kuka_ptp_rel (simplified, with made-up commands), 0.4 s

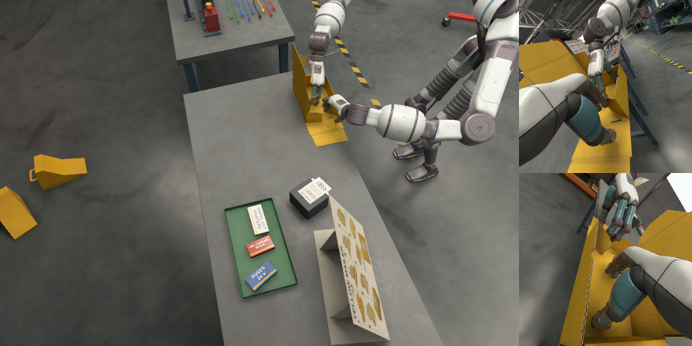R joints 88 38 -80 92 76 -46 -23, 751 -35 822, 12 -3 -99, 32 95 1, 102, tips 20 -4 153, 29 120 154, 6 117 154. L joints 62 46 -45 92 102 -54 -57, 724 147 853, 9 -34 -93, -25 90 -35, 55, tips 22 -20 153, 30 -95 154, 6 -96 155. Torso joints 469. Base. Camera 1249 1320 2149, -7 -58 -81, -97 22 -8

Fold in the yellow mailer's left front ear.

R: PTP_REL {A1 0.08, A2 -0.01, A3 0.02, A4 0.01, A5 0.01, A6 -0.06, A7 0.02}
R: GRIP(86.5)
R: SET_thumb({thumb_x 0.0, thumb_y -1.7, thumb_z -0.2})
R: SET_index({index_x -0.8, index_y -0.5, index_z 0.0})
R: SET_middle({middle_x 0.0, middle_y -1.3, middle_z 0.0})
L: PTP_REL {A1 1.52, A2 -1.37, A3 -1.68, A4 -0.32, A5 1.06, A6 -2.47, A7 -2.01}
L: GRIP(55.7)
L: SET_middle({middle_x -0.2, middle_y 0.4, middle_z -1.1})
